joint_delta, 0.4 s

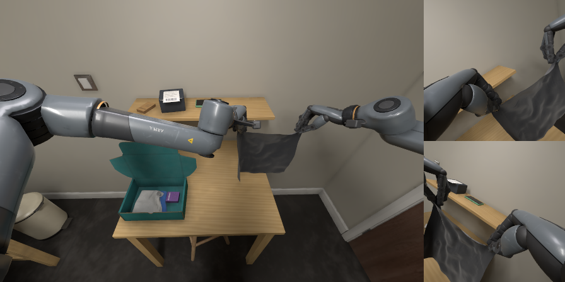R joints 39 102 -54 101 -31 26 141, 587 -316 1181, 19 36 -91, 91 28 30, 0, tips 16 40 124, 24 49 124, 6 52 127, -13 48 121. L joints 96 47 -94 114 33 -51 107, 584 -110 1182, 22 -32 -92, -93 22 -30, 0, tips 13 -41 124, 24 -49 125, 6 -51 125, -13 -47 121. Torso joints 769. Base. Head 0 42. Camera 134 -1 1531, 74 0 -67, 0 -100 0

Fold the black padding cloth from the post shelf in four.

R464536501540541493473500t506532485i499483492m500488494r500500500 L490503502533509481511500t507470486i498518492m500509495r500499500 B500500500 E499500
